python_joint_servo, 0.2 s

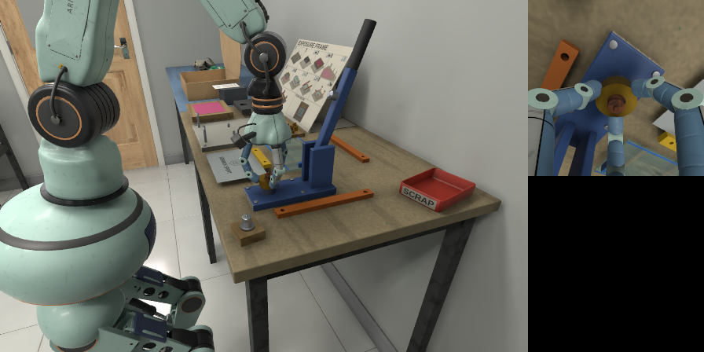R joints 21 6 128 6 37 -119, 312 -126 55, 0 0 -100, -6 100 0, 35, tips 0 -24 146, 22 12 146, -23 13 146. Torso joints 219. Base. Camera 117 -672 374, 28 83 -48, 94 -33 -3
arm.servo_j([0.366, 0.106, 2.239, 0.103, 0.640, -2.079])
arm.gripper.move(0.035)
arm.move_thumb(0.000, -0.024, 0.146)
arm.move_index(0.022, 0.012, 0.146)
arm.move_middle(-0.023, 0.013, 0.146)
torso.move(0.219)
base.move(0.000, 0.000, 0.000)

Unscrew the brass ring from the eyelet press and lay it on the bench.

arm.servo_j([0.368, 0.103, 2.240, 0.113, 0.644, -2.586])
arm.gripper.move(0.020)
arm.move_thumb(0.000, 0.003, 0.131)
arm.move_index(-0.012, -0.007, 0.121)
arm.move_middle(0.012, -0.007, 0.120)
